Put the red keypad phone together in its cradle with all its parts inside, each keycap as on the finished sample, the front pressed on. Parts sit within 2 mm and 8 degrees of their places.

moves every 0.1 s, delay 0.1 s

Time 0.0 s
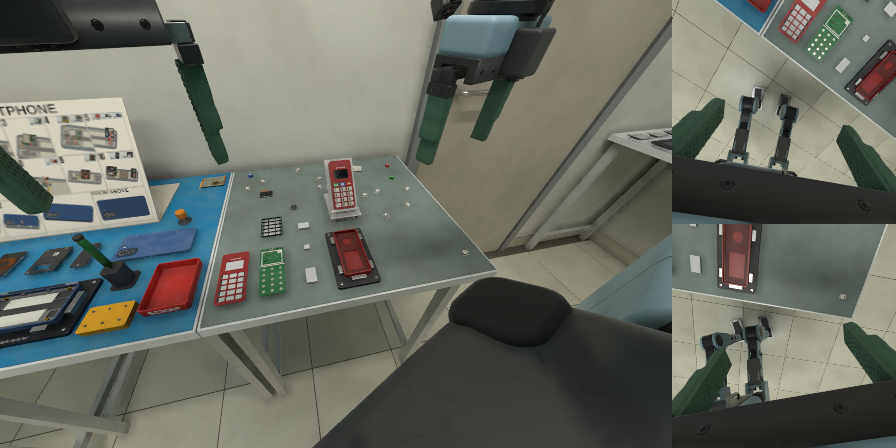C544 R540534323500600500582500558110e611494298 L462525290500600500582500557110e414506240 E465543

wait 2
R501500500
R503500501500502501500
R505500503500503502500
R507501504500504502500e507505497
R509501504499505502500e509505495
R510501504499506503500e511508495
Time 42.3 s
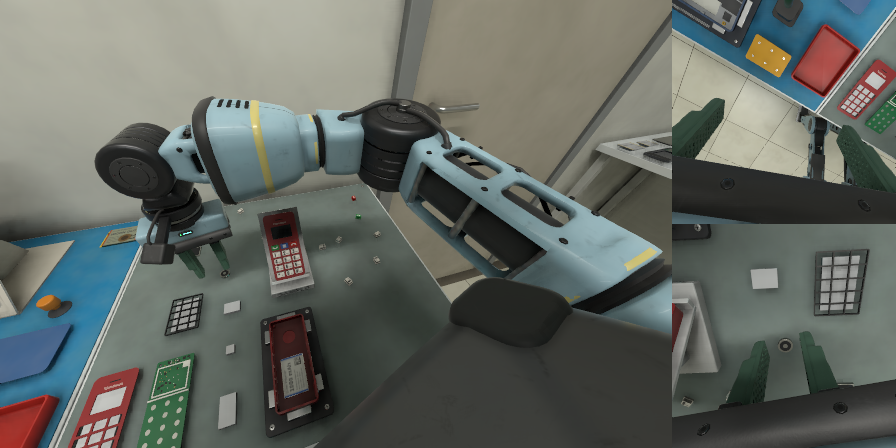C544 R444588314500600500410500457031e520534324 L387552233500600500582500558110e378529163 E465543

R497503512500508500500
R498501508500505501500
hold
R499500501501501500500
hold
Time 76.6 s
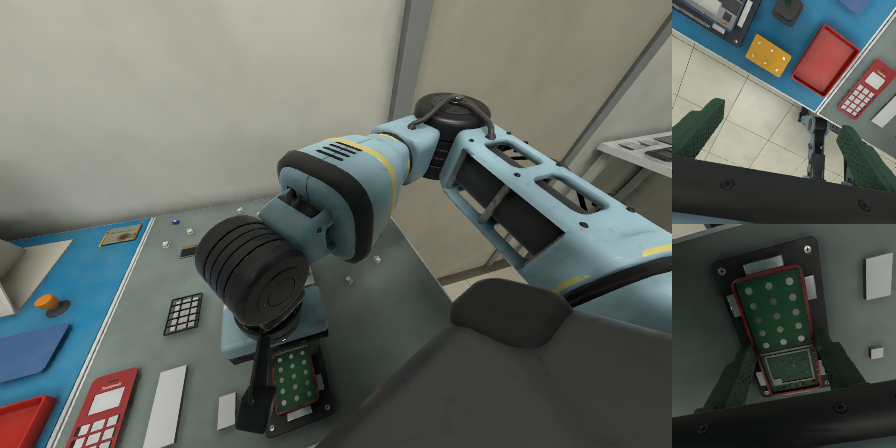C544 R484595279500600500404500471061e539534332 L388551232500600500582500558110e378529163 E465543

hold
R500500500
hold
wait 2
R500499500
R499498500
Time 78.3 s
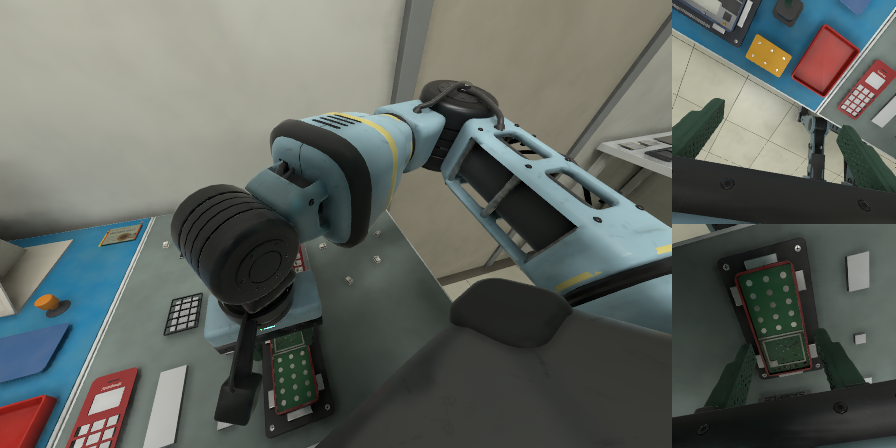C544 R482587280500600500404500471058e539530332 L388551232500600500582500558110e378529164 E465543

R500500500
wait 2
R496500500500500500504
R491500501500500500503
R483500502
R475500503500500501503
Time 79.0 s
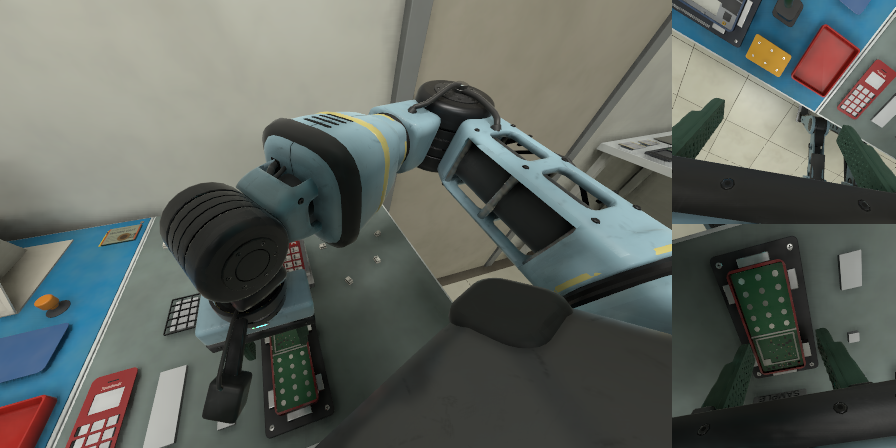C544 R479587280500600500404500471061e537530331 L388551232500600500582500558110e378529163 E465543

R466499504
R459498505500499500500e472498489
R458499508e472498487
R460501512e476501488
R462502517
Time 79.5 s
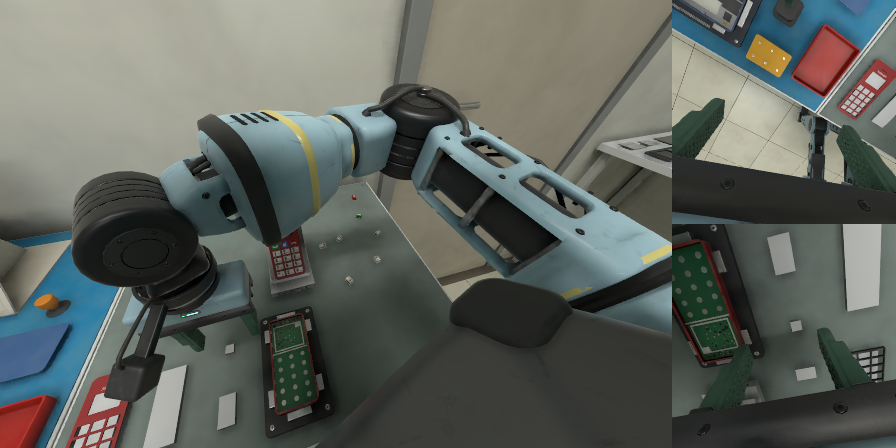C544 R460587283500600500405500470064e525530326 L388551232500600500582500558110e378529164 E465543

R462502521500500501505
R463503521
R464502519501500501497
R468502515
R474502512
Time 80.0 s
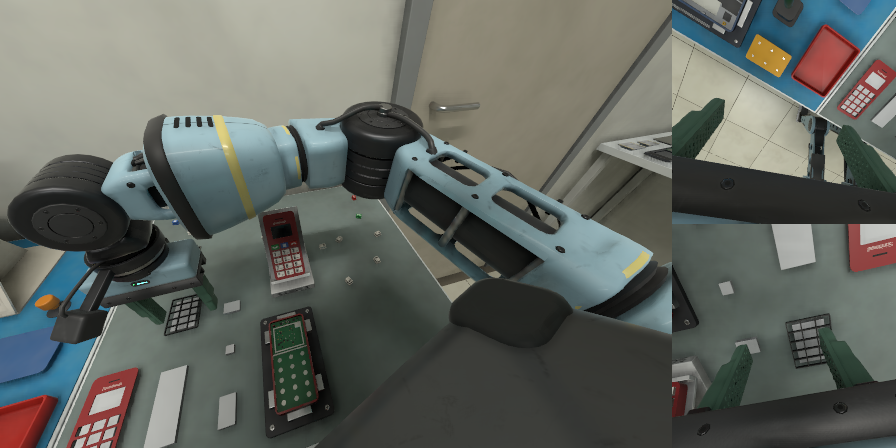C544 R440588293500600500405500470066e514533320 L388551232500600500582500558110e378529163 E465543

R481501509
R489500506
R495500503e496497497
hold
hold
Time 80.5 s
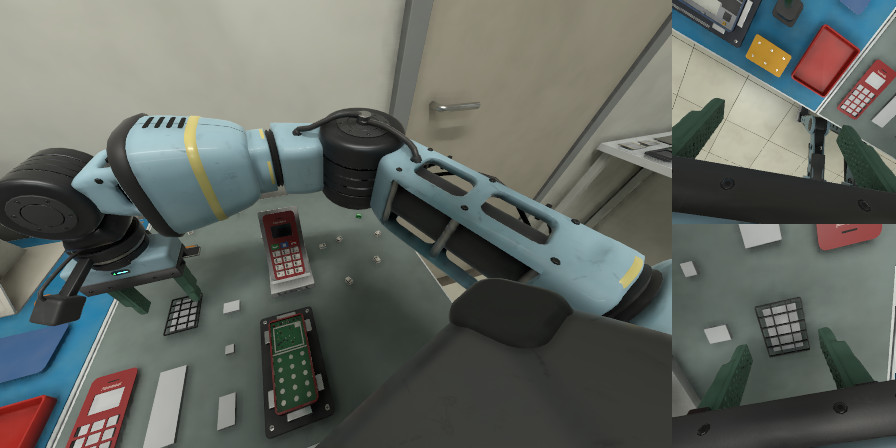C544 R433588296499600500405500470066e508534315 L388550232500600500582500557110e378529163 E465543

hold
hold
hold
R500502501
R500505501500501500497
R500506501500501500507
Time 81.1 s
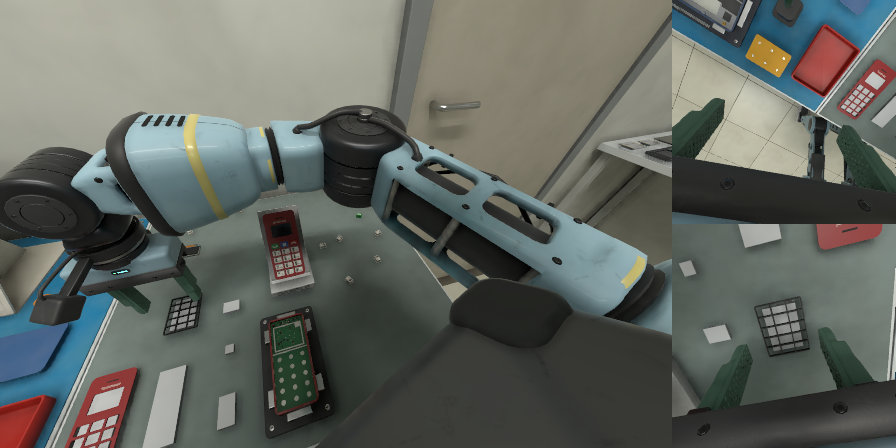C544 R433589297499600500405499470065e508533315 L388550232500600500582500558110e378529164 E465543

R500506501
R500506500
R499506500
R499506500500500500497
R500506501500500500507
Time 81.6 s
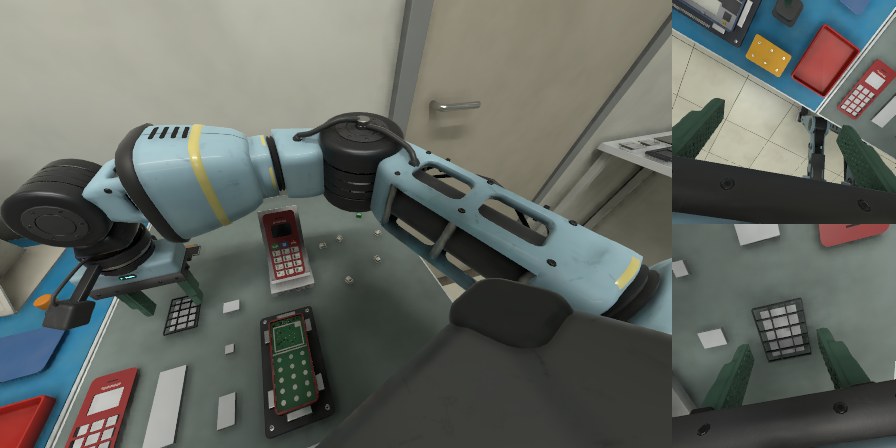C544 R432592297499600500404499471061e508535315 L388550232500600500582500558110e378529164 E465543

R500506501
R500506501
R499506500
R499506500
R500506500
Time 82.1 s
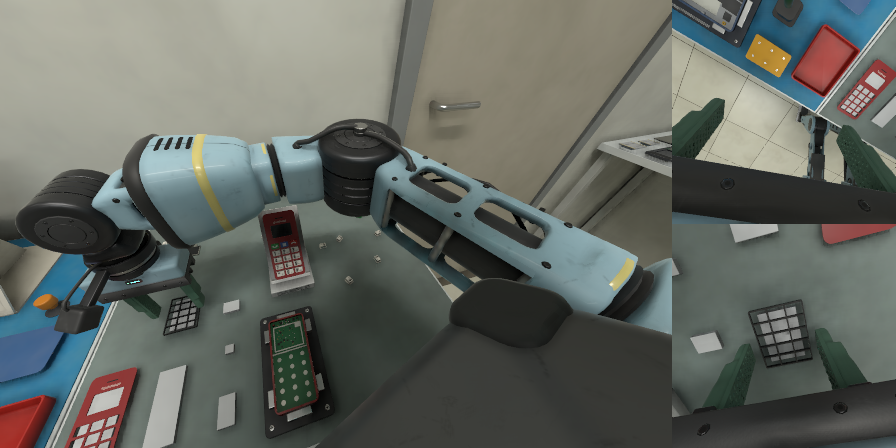C544 R432595297499600500404499471060e507537315 L388550232500600500582500558110e378529164 E465543

R501506501499501500500
R501506501
R500505500500500500500
R499504499
hold
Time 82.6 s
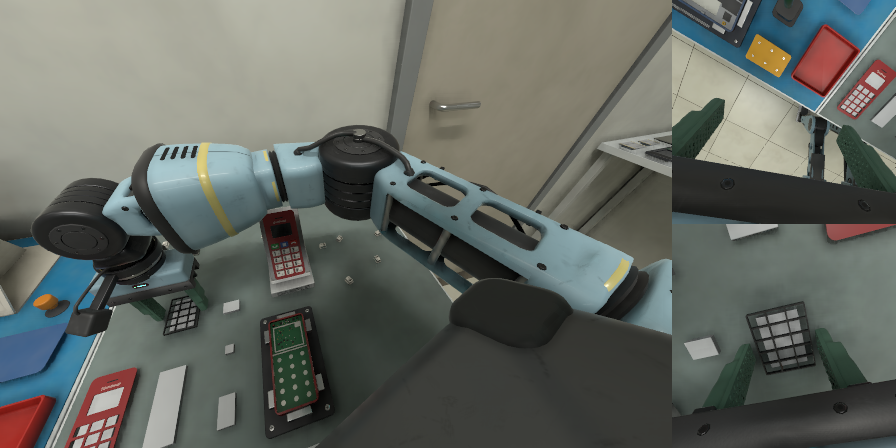C544 R432598297499600500404499471060e508539316 L388550232500600500582500558110e378529163 E465543

R499501500
hold
R500500500
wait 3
R501500500
R502499499
hold
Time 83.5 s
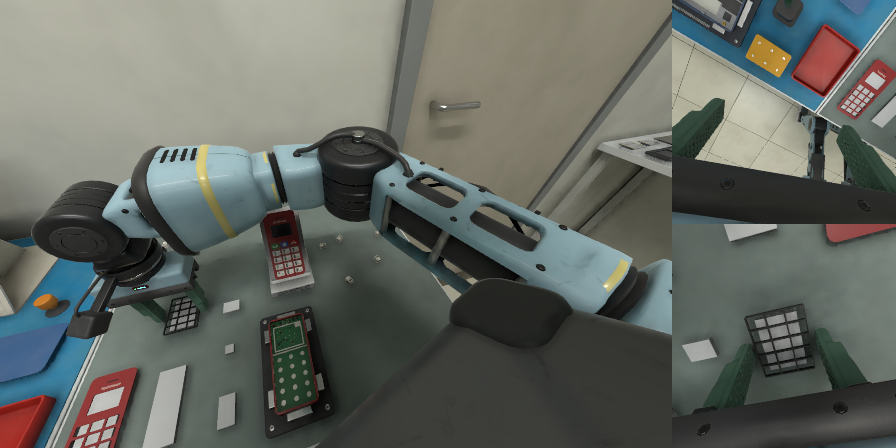C544 R432599297499600500404499471060e507539316 L388550232500600500582500558110e378529164 E465543

R501500500
hold
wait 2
R500500500500500500496
hold
R500500500500500500496
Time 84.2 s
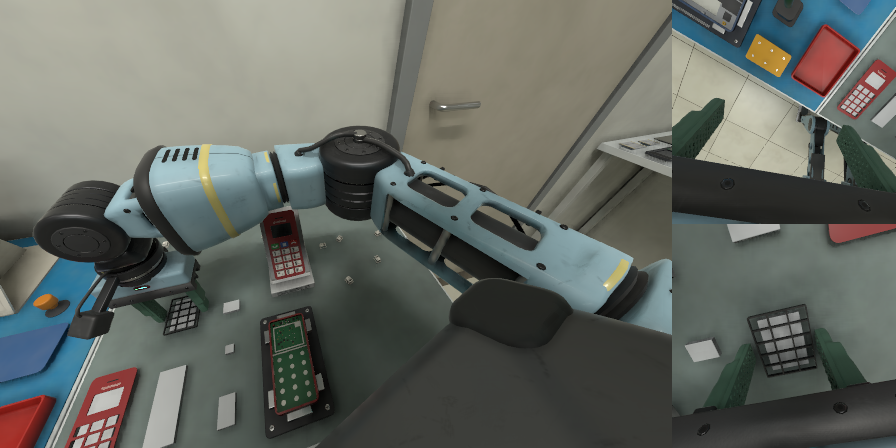C544 R433599297499600500404499471056e508539316 L388550232500600500582500558110e378529164 E465543

R500500500500500500496
hold
R500500500500500500496
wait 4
R500498500
R501496499
R503492498
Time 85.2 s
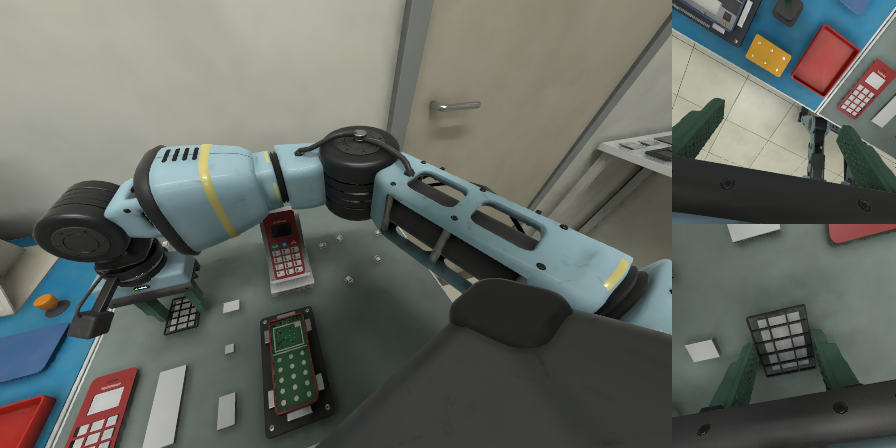C544 R433598297499600500404499471052e508539316 L388550232500600500582500558110e378529163 E465543

R507489496e505490503
R513488494
R520489491
R527491487
R532492484
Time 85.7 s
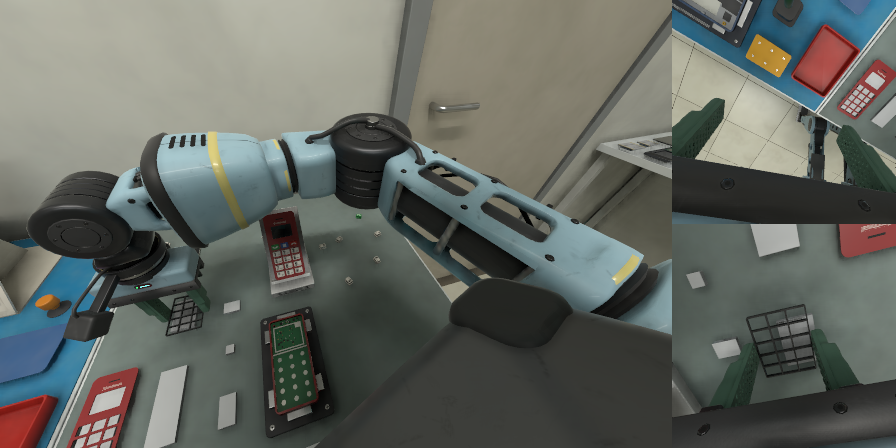C544 R438594294499600500404499471052e512536319 L388551232500600500582500558110e378529163 E465543

R536495481e520492512
R538497479
R539498481
R539499482
R539500482
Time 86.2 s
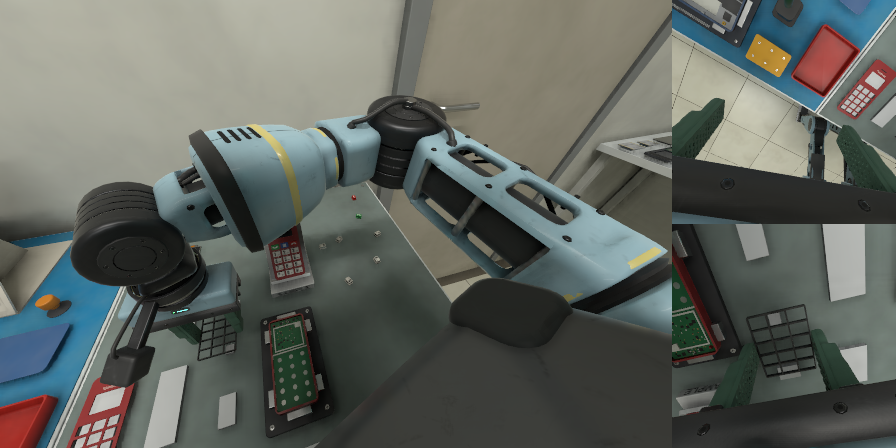C544 R457591285499600500404499471052e523533326 L388551232500600500582500558110e378529163 E465543

R538500482e517496507
R536501483e516495506
R533502485
R528504487
R523505490
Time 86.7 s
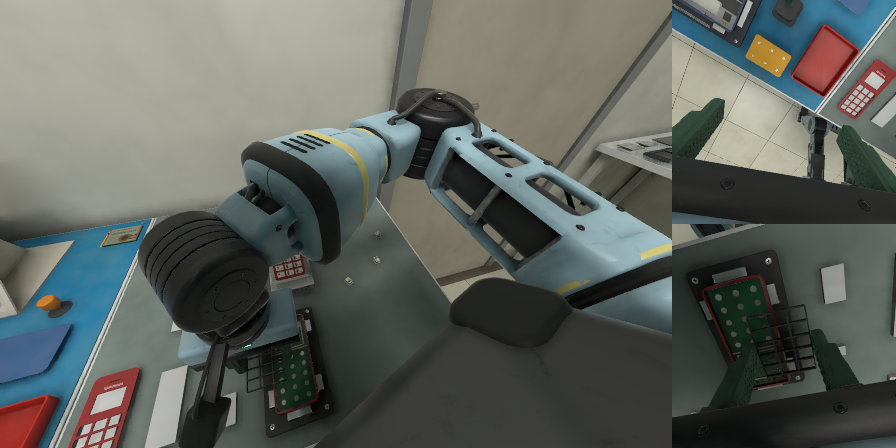C544 R477592276499600500404499471052e532532330 L387551233500600500582500558110e378530163 E465543

R516505492500500499500
R510505495
R506504497
R503502499
hold
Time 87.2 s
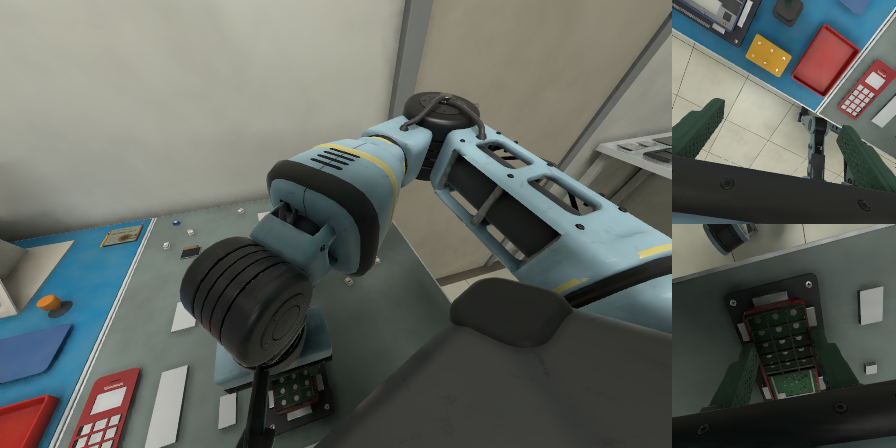C544 R485594272500600500404500471052e535533331 L387552232500600500582500558110e378530163 E465543

R501500500
hold
hold
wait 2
R499501500
R499502500
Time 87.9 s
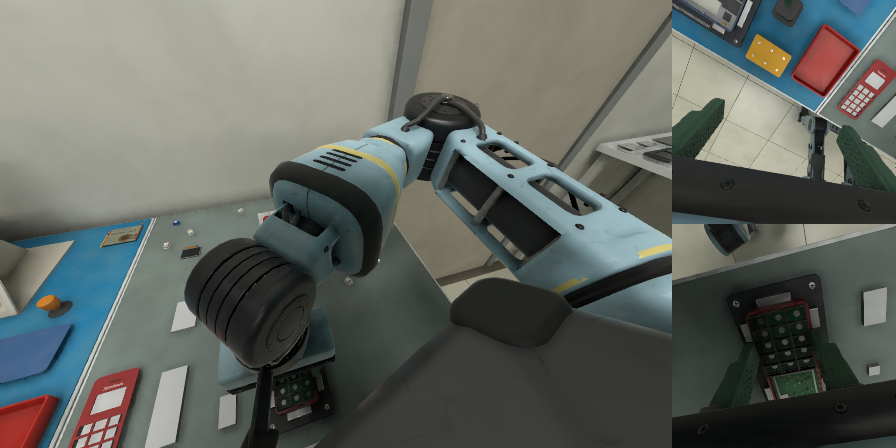C544 R486595272500600500404500471052e535533331 L387552233500600500582500558110e378530163 E465543

hold
R500501500
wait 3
R500500501
R500500502
hold
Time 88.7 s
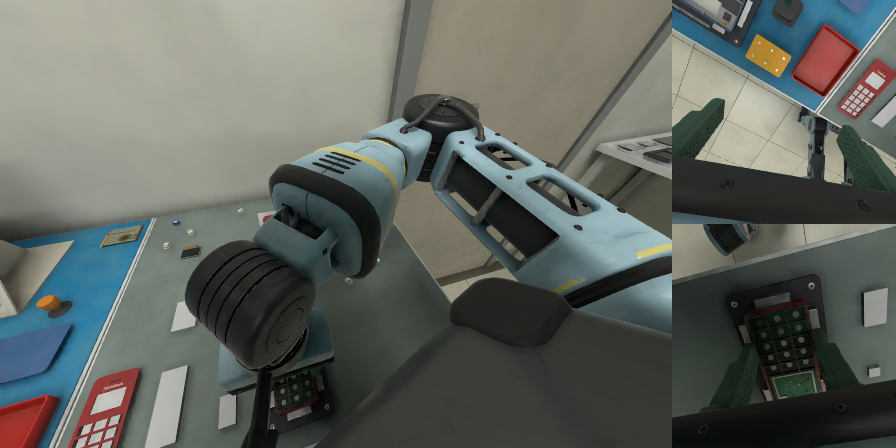C544 R485595272500600500404500471052e535534331 L387552233500600500582500558110e378530163 E465543

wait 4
R500501500
hold
R500501500
R500501500
hold
